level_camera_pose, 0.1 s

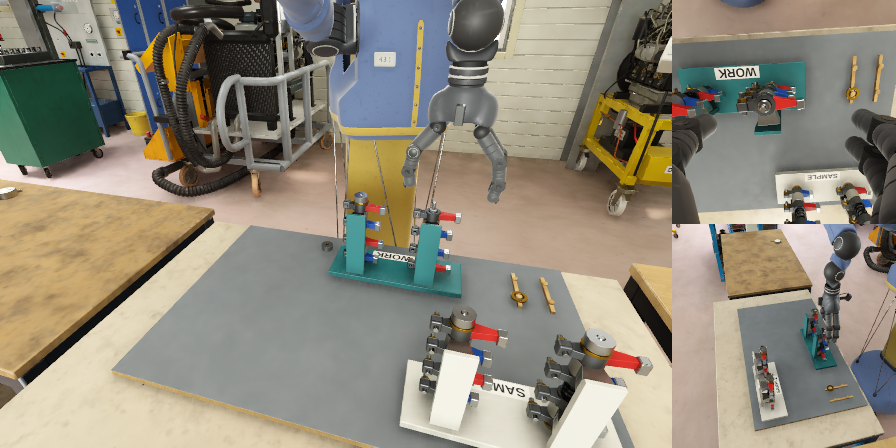R 215 272 608, 2 100 2, 92 -1 -39, 132, tips 0 -78 177, 15 76 178, -15 76 178. Base. Camera 525, -1 51 86, 100 1 0
R554568402502600502592499461132t500500500i500500500m500500500 B500500500

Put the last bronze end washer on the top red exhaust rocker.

R561568399502600502593499463116t500507500i500488500m500488500
